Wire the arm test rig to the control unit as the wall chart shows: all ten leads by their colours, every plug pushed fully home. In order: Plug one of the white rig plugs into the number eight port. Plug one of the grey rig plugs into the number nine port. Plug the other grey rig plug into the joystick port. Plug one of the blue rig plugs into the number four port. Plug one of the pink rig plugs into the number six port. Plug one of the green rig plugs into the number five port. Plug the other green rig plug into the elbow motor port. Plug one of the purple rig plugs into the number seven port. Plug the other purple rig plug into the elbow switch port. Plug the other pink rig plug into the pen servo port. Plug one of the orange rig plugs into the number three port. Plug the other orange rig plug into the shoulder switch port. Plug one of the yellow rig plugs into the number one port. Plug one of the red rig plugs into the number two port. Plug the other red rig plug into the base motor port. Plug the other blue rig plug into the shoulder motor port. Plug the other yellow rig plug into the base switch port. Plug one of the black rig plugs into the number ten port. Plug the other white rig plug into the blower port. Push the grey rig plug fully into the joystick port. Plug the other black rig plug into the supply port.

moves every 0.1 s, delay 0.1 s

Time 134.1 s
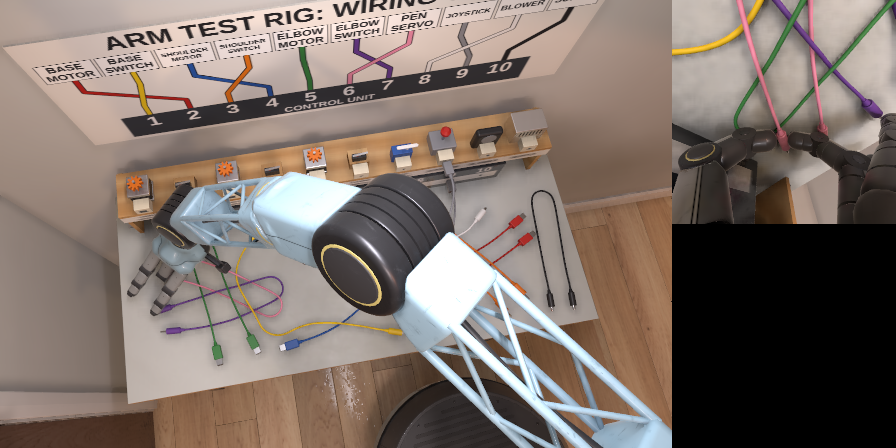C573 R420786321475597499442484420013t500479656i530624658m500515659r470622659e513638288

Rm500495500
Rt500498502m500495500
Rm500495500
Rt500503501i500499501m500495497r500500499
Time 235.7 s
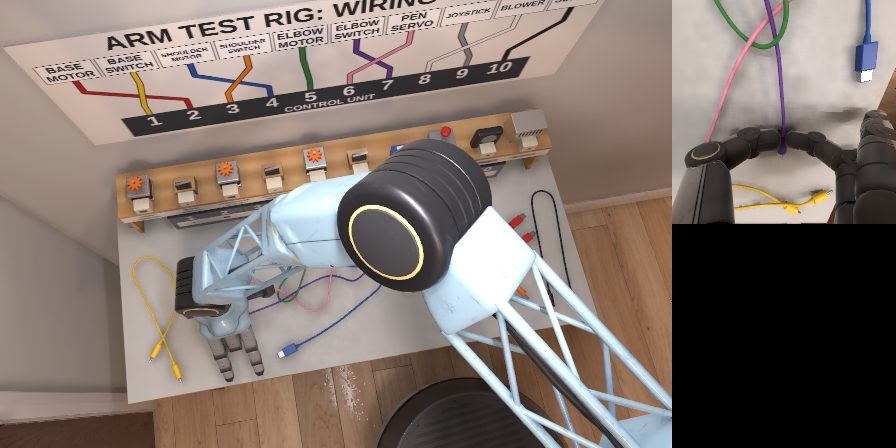C573 R449782288501600495524495403004t500484657i530609670m500511659r470609670e520624292

Rt500510495i500505497m500484491r500502498
hold
Rt500511494i500503498m500482490
R501498499t500512494m500482489r500502498
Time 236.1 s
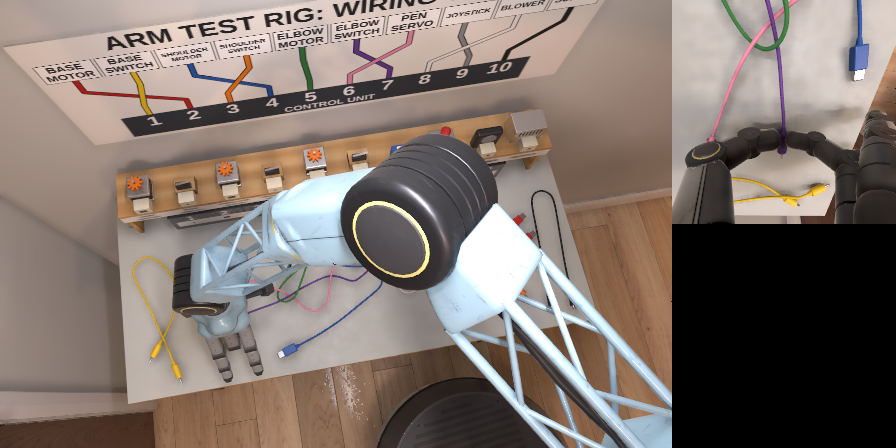C573 R449780288501600495524495403004t500484657i530611668m500511660r470608670e521621292

R505488497500502500500
R510477493500506500500t500512493i500498501m500480487r500504497
R520477484500513500500
R531485477500519500500t500513492i500499501m500479486r500504497
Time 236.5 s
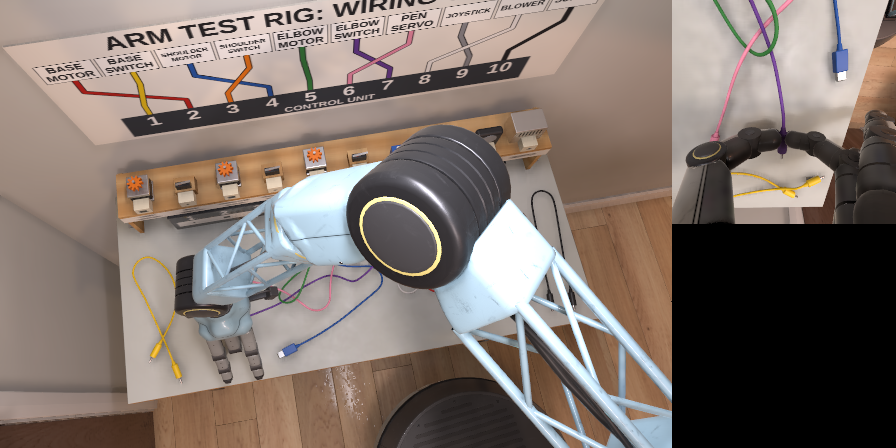C573 R452774286500600495517495402004t500484657i530610669m500511660r470605672e522615291

R540490477500522499500i500495503m500478486
R546489481499523499500
R550483491499523500500
R553477501500522500500i500497502r500505497
